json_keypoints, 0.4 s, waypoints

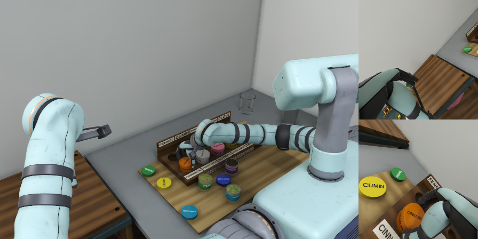R 547 -38 66, 0 0 -100, 99 10 0, 50, tips 12 7 104, 18 70 105, 3 70 105. L 373 419 384, 0 0 -100, -100 0 0, 81, tips 13 10 103, 18 -89 104, 3 -90 105. Base. Camera -175 517 810, 69 -50 -52, -60 -80 -2
{"right": {"points": [546.6, -37.6, 186.3, 512.0, -41.3, 66.1, 582.1, -34.0, 66.4], "thumb": [11.9, 7.1, 104.2], "index": [17.8, 70.2, 105.1], "middle": [2.5, 70.0, 104.9]}, "left": {"points": [372.8, 419.0, 504.0, 322.7, 418.9, 383.9, 423.3, 418.8, 384.1], "thumb": [12.7, 10.3, 103.3], "index": [17.8, -89.0, 104.3], "middle": [3.5, -89.5, 105.3]}, "base": [0.0, 0.0, 0.000]}

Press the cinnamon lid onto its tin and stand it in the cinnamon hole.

{"right": {"points": [546.7, -35.3, 194.2, 504.4, -39.8, 74.1, 589.6, -31.0, 74.3], "thumb": [12.9, -1.8, 104.2], "index": [17.8, 79.2, 105.1], "middle": [2.5, 79.0, 104.9]}, "left": {"points": [373.5, 419.1, 503.8, 323.3, 419.2, 383.7, 423.9, 419.0, 383.8]}, "base": [0.1, 0.0, 0.000]}
